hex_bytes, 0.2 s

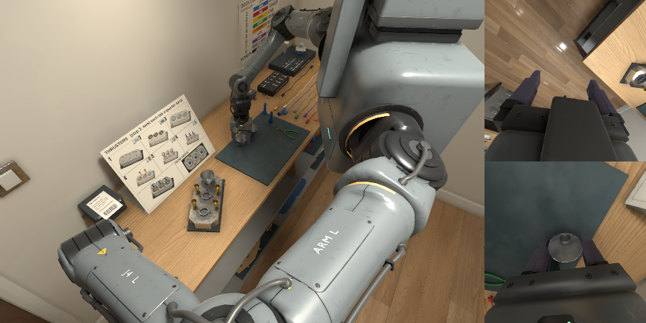R -1 903 956, 0 100 0, -100 0 8, 56. L -220 682 171, 0 100 0, 7 0 100, 94. Base. Camera 951, 0 74 67, 100 0 0

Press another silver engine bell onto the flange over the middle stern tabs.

80080080080080080082C800800800800800800000800800800
